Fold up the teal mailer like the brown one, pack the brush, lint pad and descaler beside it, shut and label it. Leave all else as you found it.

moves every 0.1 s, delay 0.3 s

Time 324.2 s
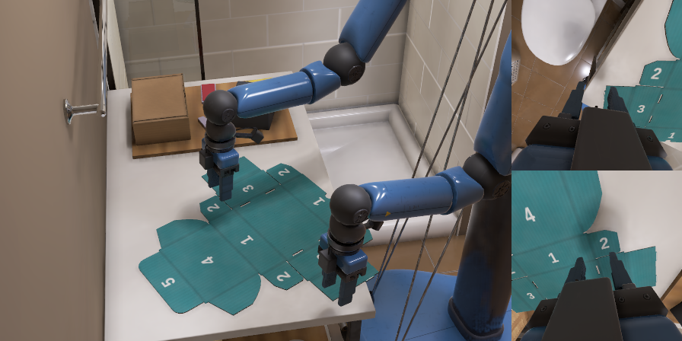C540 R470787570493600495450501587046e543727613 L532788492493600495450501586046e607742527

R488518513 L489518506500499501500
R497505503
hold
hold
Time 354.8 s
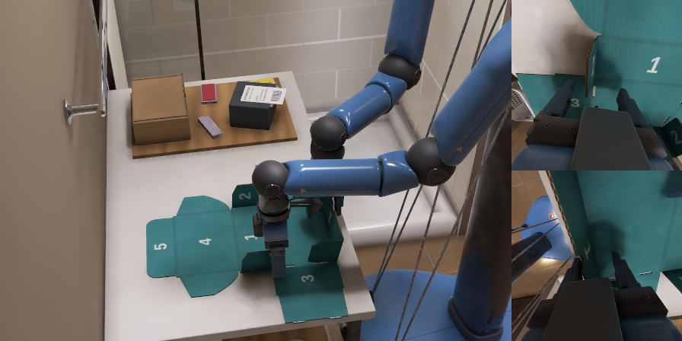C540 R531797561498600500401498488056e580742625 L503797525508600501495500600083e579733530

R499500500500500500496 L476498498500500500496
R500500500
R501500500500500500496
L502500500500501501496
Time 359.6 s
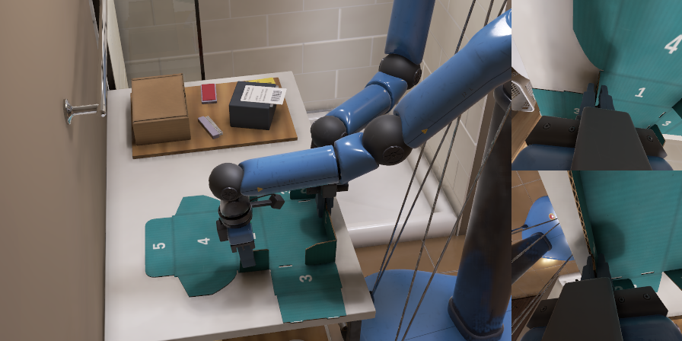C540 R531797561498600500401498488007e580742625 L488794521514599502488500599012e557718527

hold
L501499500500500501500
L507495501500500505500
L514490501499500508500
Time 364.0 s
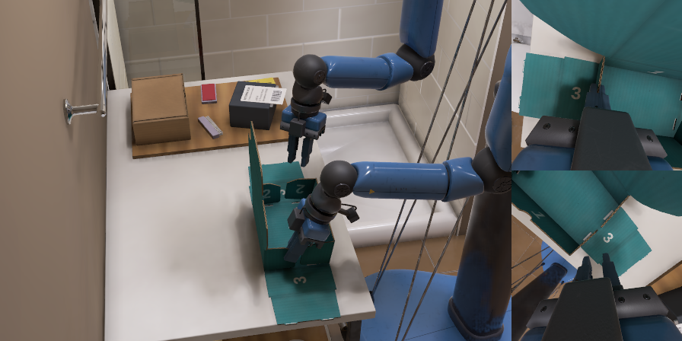C540 R516781589486597481413497549023e592742638 L510795523457590494487500599002e614742533

R476510529493528510497
R469511530495529510500
R466513529496528510500
R467517528497526510500
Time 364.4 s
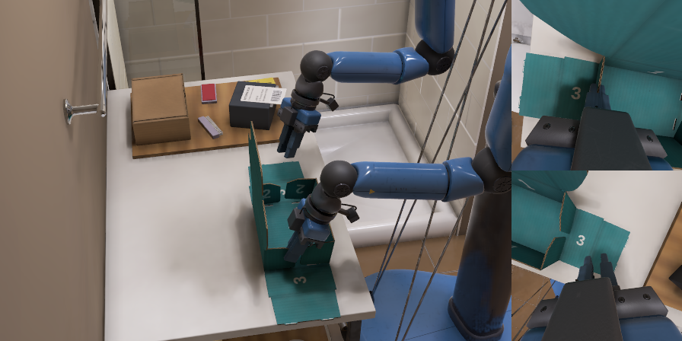C540 R509785602465591477442499581017e604741641 L510795524457590494487500599002e614742533

R475515521498519508500
R488507510
hold
R499500499
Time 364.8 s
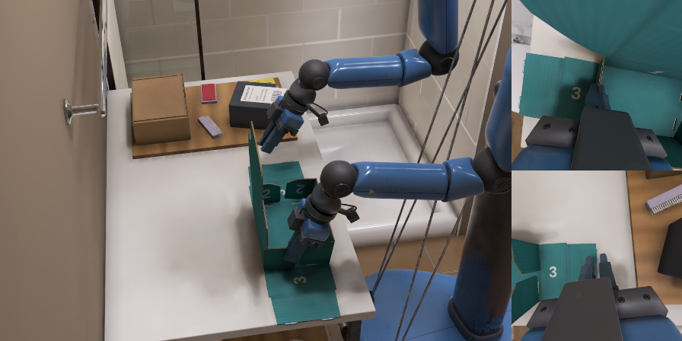C540 R497790614447584487476500597014e605741640 L510795524457590494487500599002e614742533

hold
R499501499500501500500
L502508500500500500492
L502508499503500500500
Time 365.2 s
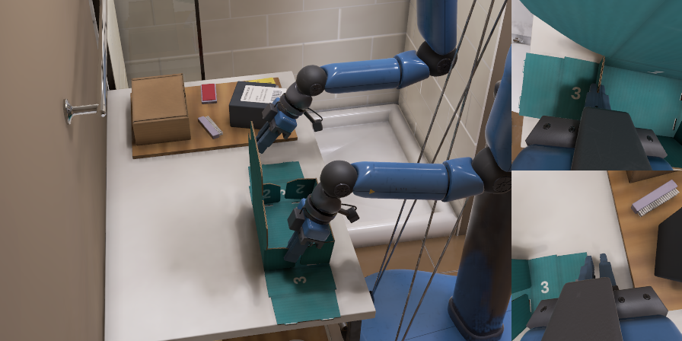C540 R492792618441581493488500599014e604741640 L510795524457590494487500599002e614742533

L501508499507500501500
L501508498508500501500
R499500499 L501508498508500501500
L501508499509500501500
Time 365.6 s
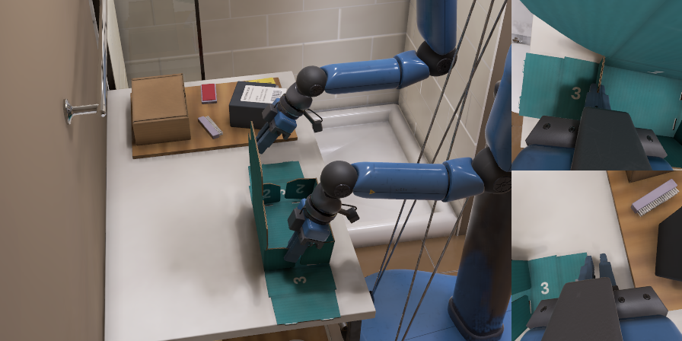C540 R492793618441581493489500599014e604741640 L510795523457590495487499599002e614742533

R498499499 L501508499508500501500
R498495495 L501508500505499500500
R499490490
R499488489
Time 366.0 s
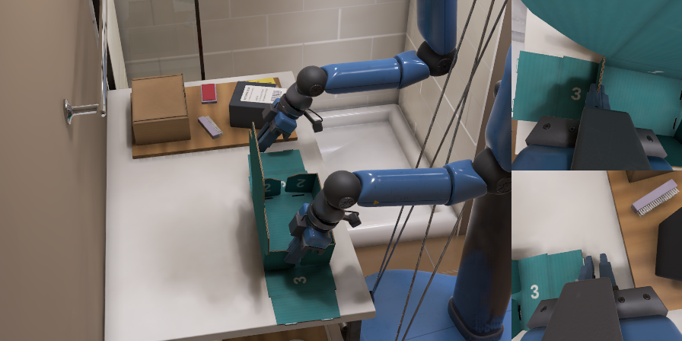C540 R492793618441581493489500599014e604741640 L510795522456589507488487598002e614742532

R500488488500500499503 L501508501500500500500
R501489481499500499503 L501508502498500499500
R502492474498500500508 L501508503496500499500
R501489473497500500500 L501508503495500499500
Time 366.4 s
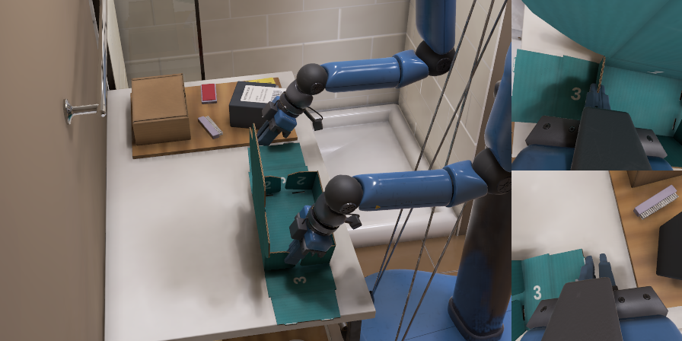C540 R492789616441581494489500599013e603741640 L510795522455589510487483598002e614742532

R501485474495499499540 L501508502495500499500
R501483476494499499540 L501508502494500499500
R502485477493500499529 L501508502494500499500
R501490476489500499500
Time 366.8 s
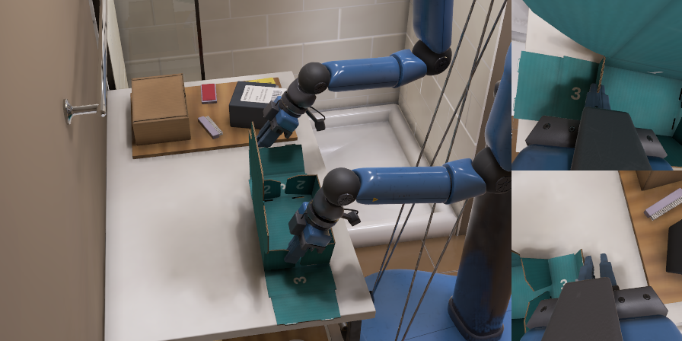C540 R493783607441581492489502599015e601741641 L510794523456590501487492599002e614742532

R501495474485500499500 L501508501
R501500473484500498500
R502504472484500498500
R502507470484500499500
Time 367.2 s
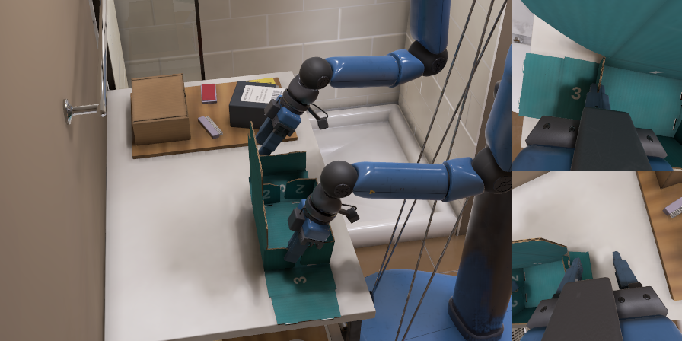C540 R494777596443580481488515598058e599742641 L510795523457590494487500599002e614742533

R502510471486500499500
R501514476492500499500
R501517480498499499500
R501513482506499500500
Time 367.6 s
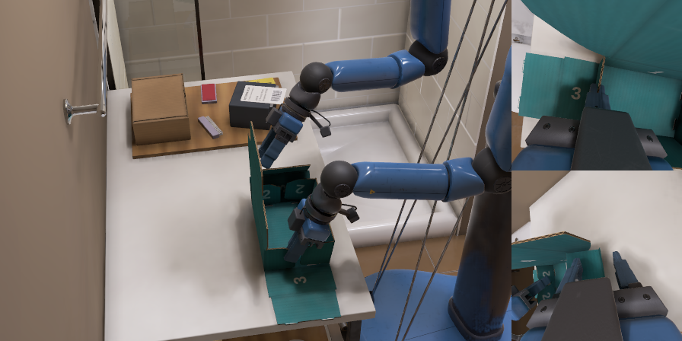C540 R496778584445574462489539592058e599742642 L510795523457590494486500599002e614742533

R501507483511500500500
R500505487514500501500
R500507491516500501500
R499508494516500501500
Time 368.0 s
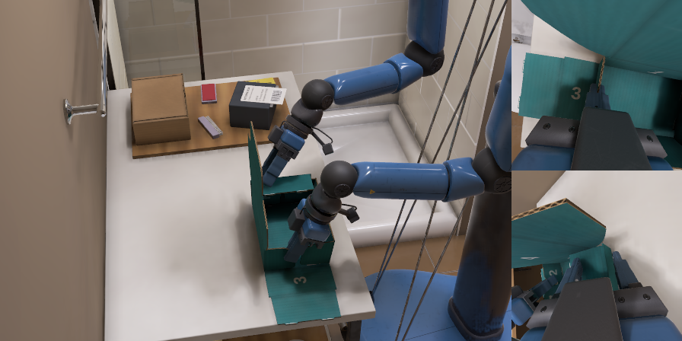C540 R496783575445572458490544589058e596742641 L510795523457590494486500599002e614742533

R499510497516500501500
R499513498516500501500
R499515498515500501500
R499510499510499501500
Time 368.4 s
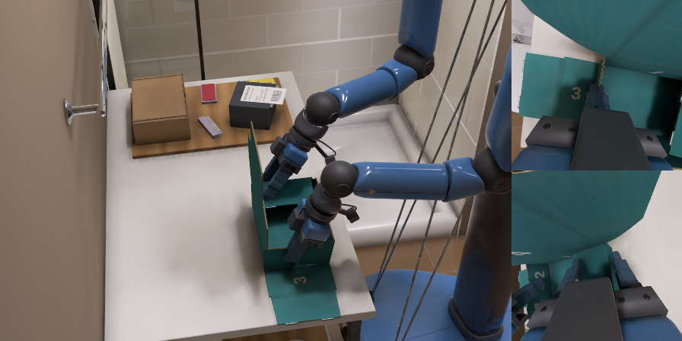C540 R497786570443579477489521597058e589743637 L510795523457590494486500599002e614742533

hold
R500502500500500500497
R499501500500500499496
R499501500500500499509
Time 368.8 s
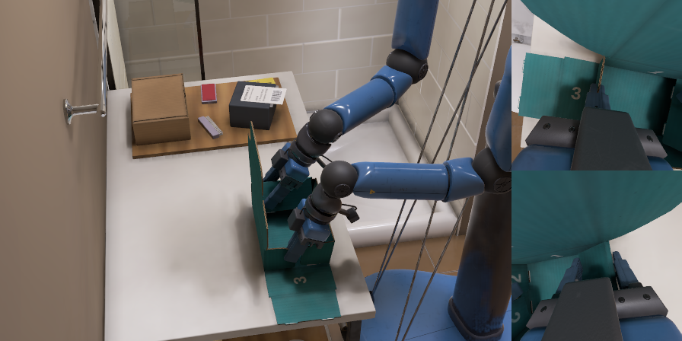C540 R497791569441581493488500599059e585742633 L510795523457590494487500599002e614742533

hold
hold
R499501500
hold
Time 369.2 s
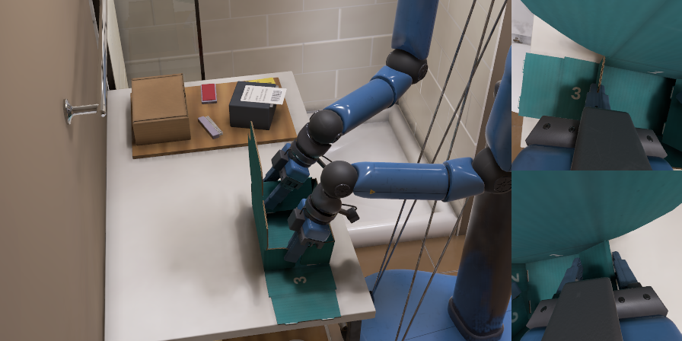C540 R497791569442581493488500599056e585742633 L510795523457590494486500599002e614742533

hold
R500507505500500500490
R501514511500500500490
R503517514501500500486
R503516513
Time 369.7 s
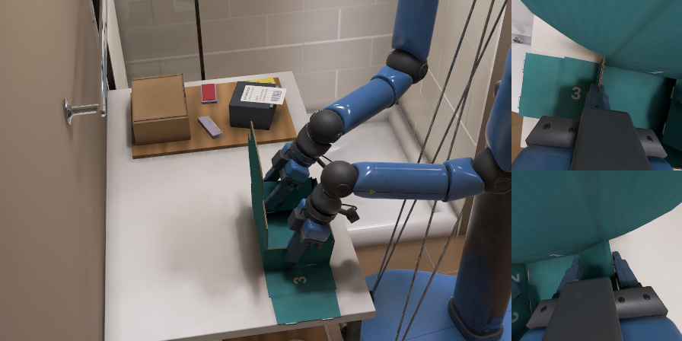C540 R497791569442581493488500599058e585742633 L510795523457590494486500599002e614742533

R502511509
R501507505501500499460
R501505504501500499460
R499503504502500499468
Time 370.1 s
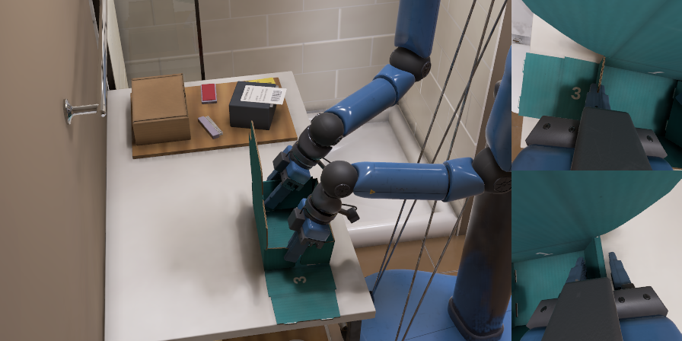C540 R498796574441580492488501599045e587743636 L510795524457590494487500599002e614742533

R499503502
L501508499
hold
hold
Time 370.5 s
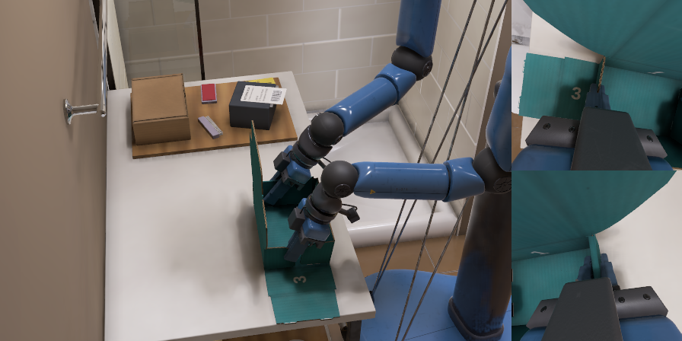C540 R498797575441580491488502599017e588743636 L510794524457590495488500599002e614742533

hold
hold
hold
L501504499
L501501499499499499524
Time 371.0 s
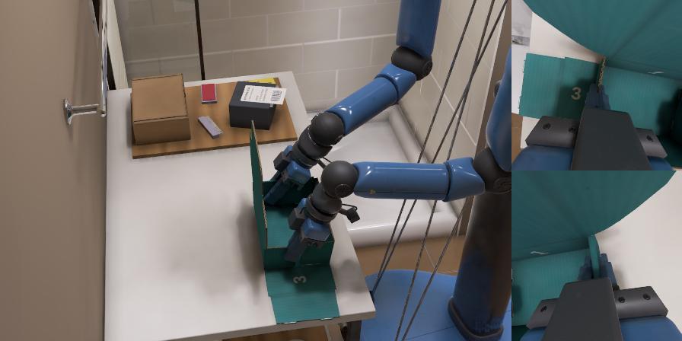C540 R498797575441580492488501599016e588743636 L510794524457590495488500599002e614742533

L501500499
hold
hold
hold
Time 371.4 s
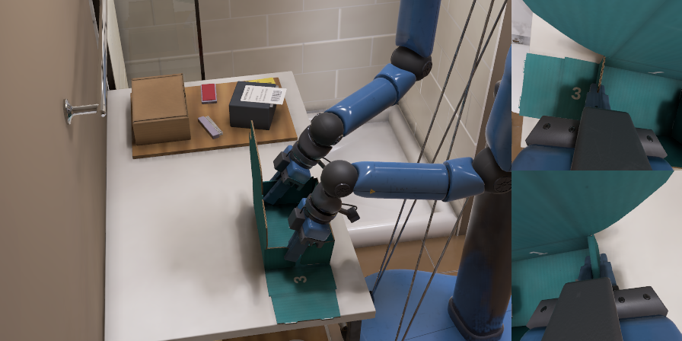C540 R498797575441581492488501599015e588743636 L510794524457590494488501599002e614742533

hold
L501497500
L509479500
L515462498500500501496
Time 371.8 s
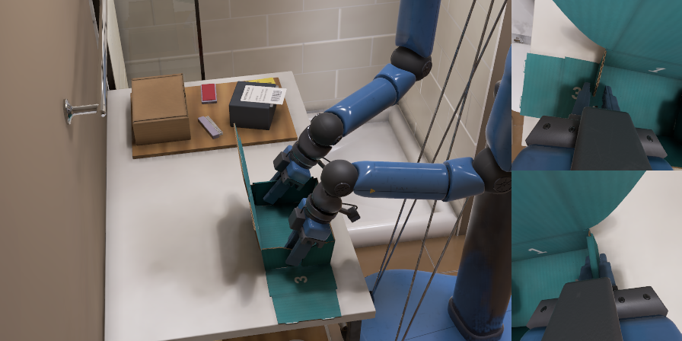C540 R498797575441581493488500599013e588743636 L510794524458590494487501599026e615742533

L508463482500500504500
L495471464500500507491
L486479455499501508500
L482485451499501508497
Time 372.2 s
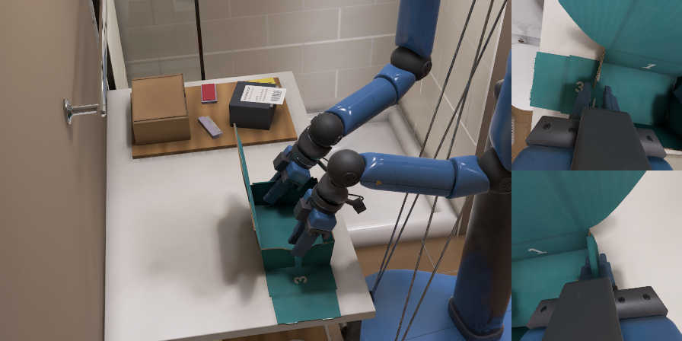C540 R498797575441581493488500599013e588743636 L513788524457590494487501599026e618743533

L484492450499500508500
L488499450499500507500
R500503500497500499500 L495512452
R500503501493500499500 L501526457
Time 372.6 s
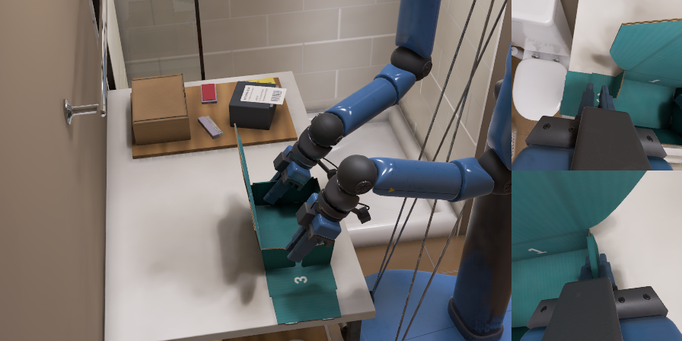C540 R498797575441581493488500599013e588743636 L510775505447584494488500599014e615742532

R500503501492500499500 L502539471
R500503502492500499500 L502544485
R500503502492500499500 L501529494
R499503502492500499500 L500509500
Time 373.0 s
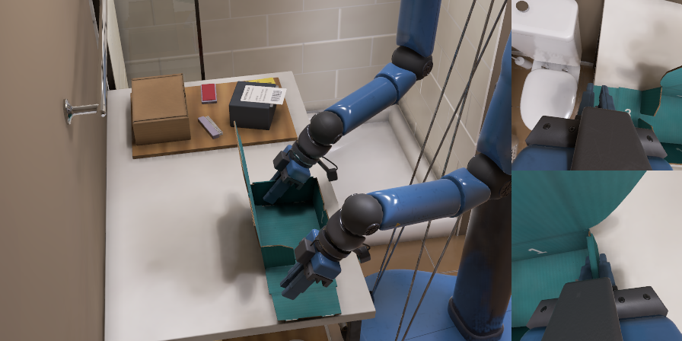C540 R498797575442580489488505599013e589743637 L507780484442581493488500599014e610742528

L500496506
L499490511
L498487512
R500503499 L498488513500500500500
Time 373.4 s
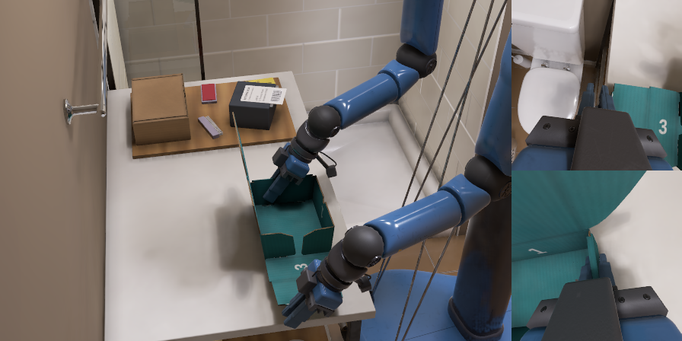C540 R498797576443579479488517598012e592742640 L508792480442581493488500599014e609742527

R500503498502500500500 L498490520501500500500
R500503498505500500500 L497492527502500500508
R500503497505499500500 L498490527504500500500
R500503497505500500500 L497486525505500500540
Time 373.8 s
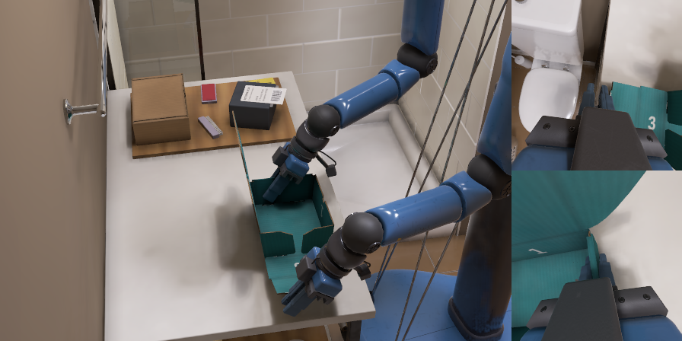C540 R498797576443579480488516598013e592742640 L507787483441581492488501599013e611742528

R500503497506500500500 L497483523506500501540
R500503497506500500500 L497484522507500501532
R500503498504500500500 L497489523511501501500
L497496525515501501500
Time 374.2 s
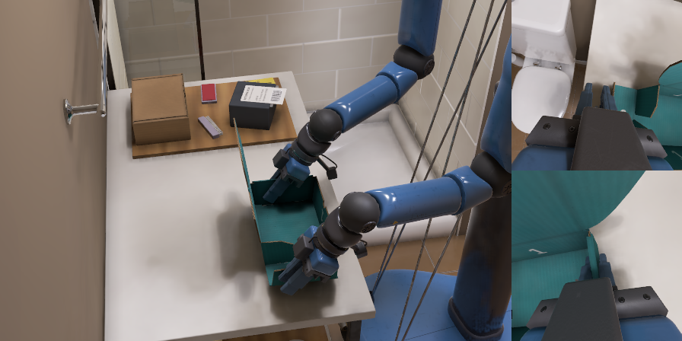C540 R498797576442580488488506599013e590743638 L506781494441581496488496599026e613742530

L497501526516500502500
L497504528516500502500
L497507529516500501500
L497510528514501501500
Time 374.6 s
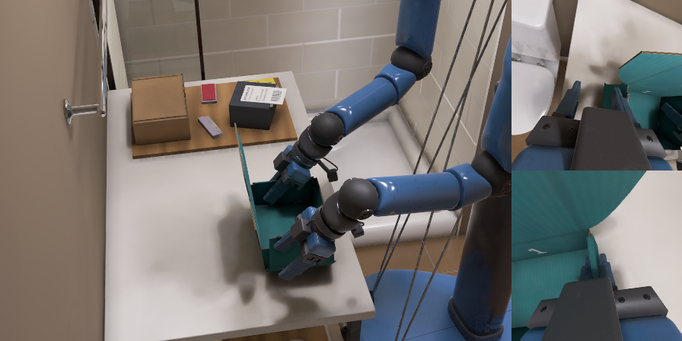C540 R498797575441580493488500599012e588743636 L505776503440579507488483598058e613742530

L497514524508501501500
L497518520
L498514518494500499500
L498508516488500498500
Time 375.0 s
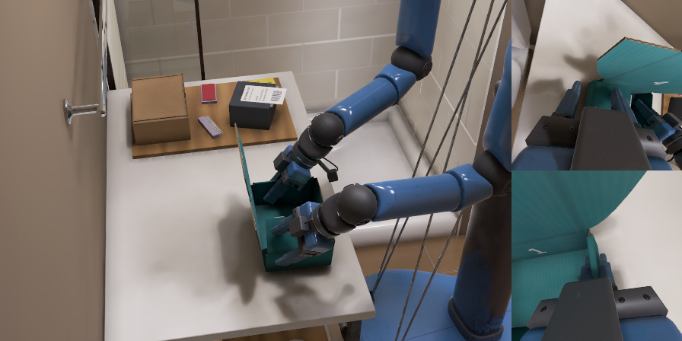C540 R498797575441580493488500599012e588743636 L503779517437573527489457590058e614742531

L498505512486500498500
L499507508485500498500
L499508505484501498500
L499509503483501498500
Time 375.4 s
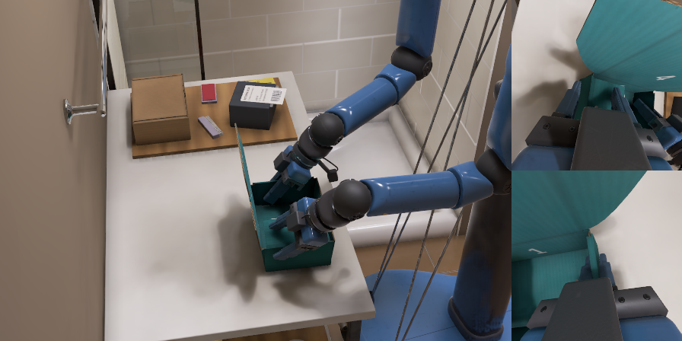C540 R498797575441580493488500599012e588743636 L503784525437574525489460591058e616743532

L499513501484500498500
L499515501485500498500
L499510500490500499500
hold
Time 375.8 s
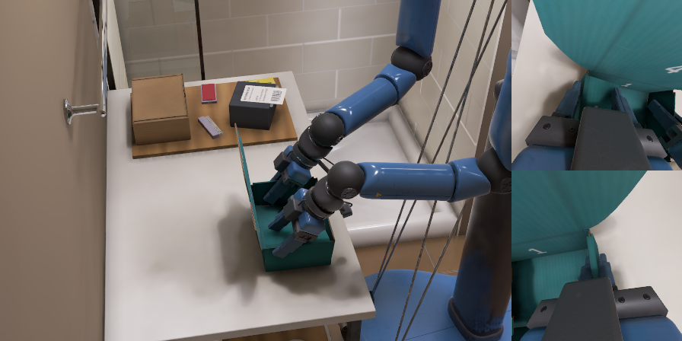C540 R498797575441580493488500599012e588743636 L502787528440580504488486598058e617743533

hold
hold
L502508496501500500493
L506514491501501500485
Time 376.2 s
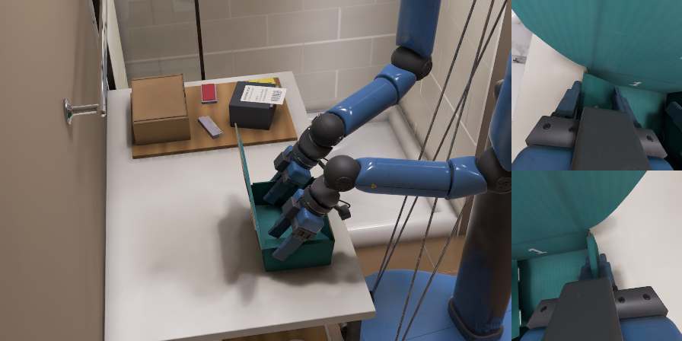C540 R498797575441580493488500599012e588743636 L502790528441581492488501599059e616743533

L508516488
L508515488
L505510492
hold
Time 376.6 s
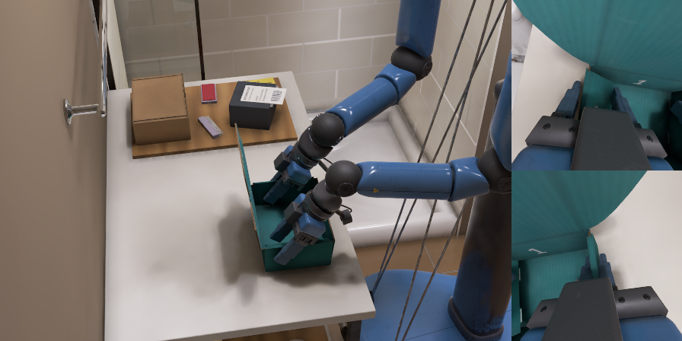C540 R498797575441580493488500599012e588743636 L503793527441581493488500599058e618743533

hold
L500501499499501499460
L500501499499501499460
L499501499500500500460
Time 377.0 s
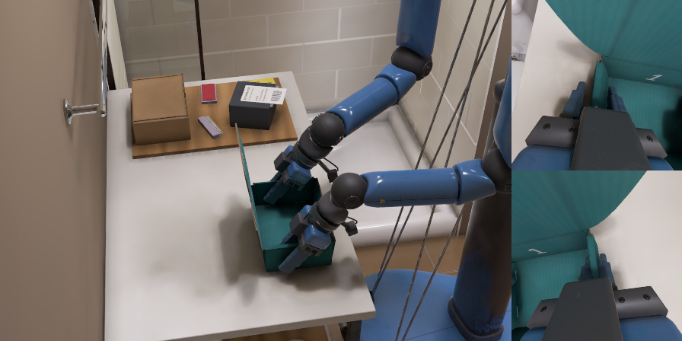C540 R498797575441580493488500599012e588743636 L506797524441580494489500599044e620743533

hold
L499500499500500500461
hold
hold
